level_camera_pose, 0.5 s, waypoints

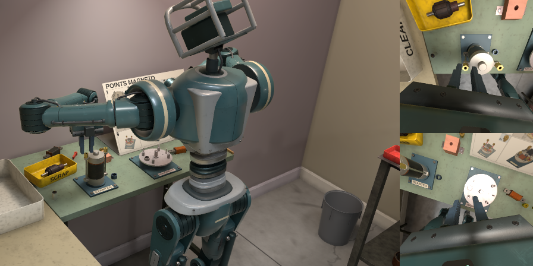R -85 883 1696, -28 96 10, 33 0 94, 30. L -321 905 1540, 0 100 1, 89 0 46, 22. Base. Camera 1891, 5 46 89, 99 -11 0
R479721674472596510533500594030 L420726635500600501589500546022 B500500500

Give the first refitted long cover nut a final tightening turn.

L419730635500600501588500547022
